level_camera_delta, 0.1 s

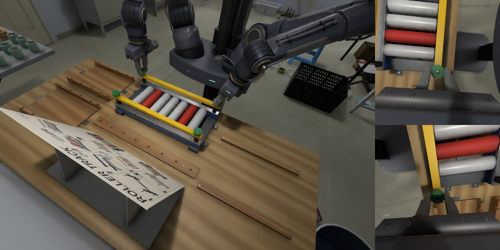R -170 455 674, -1 100 0, -52 0 -86, 29. L 151 455 500, -30 94 16, 48 0 88, 29. Camera 1372, 5 77 63, 100 -7 0

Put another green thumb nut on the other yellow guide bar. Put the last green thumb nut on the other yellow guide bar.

R500502500500500500471 L500500500500500500471
